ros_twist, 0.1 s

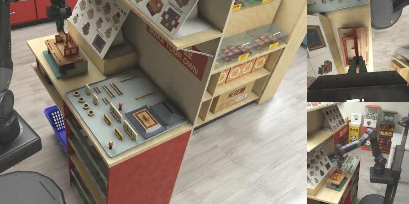R 540 259 230, 1 0 -100, -97 24 -1, 7. Base. Camera -240 -1009 1179, 57 44 -69, 70 -70 12

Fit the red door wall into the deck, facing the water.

twist: {linear: {x: -0.014, y: 0.096, z: -0.164}, angular: {x: 0.02, y: 0.00, z: -0.04}}
gripper: {position: 0.000}
cmd_vel: {linear: {x: 0.000, y: 0.000}, angular: {z: 0.00}}
